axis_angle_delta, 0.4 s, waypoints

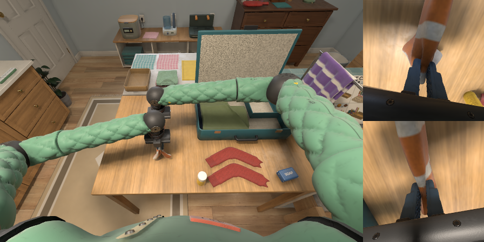R 645 104 927, 1 0 -100, -5 100 0, 11. L 503 98 927, 1 0 -100, 5 -100 0, 11. Base. Head 0 52. Camera 123 -14 1621, 62 1 -79, 0 -100 -1

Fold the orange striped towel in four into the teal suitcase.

right position: 0.5 -1.7 6.2; rotation: -0.06 0.06 -1.00 4.7; gripper: 0.7
left position: 0.5 -0.7 6.2; rotation: 0.00 0.04 -1.00 4.1; gripper: 0.6
base: 0.0 0.0 0.0
head: -0.1 -0.1
